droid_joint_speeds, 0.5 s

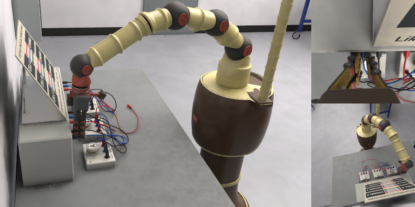R joints -17 53 14 49 -1 60 17, 810 235 971, 7 0 -100, 2 -100 0, 12. Torso joints 277. Base. Camera 922 1386 1736, -30 -83 -48, -95 30 8

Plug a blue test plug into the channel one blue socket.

[0.00, 0.02, -0.01, -0.01, 0.01, 0.06, 0.00, 1.00, 0.000, 0.000, 0.000, 0.000]
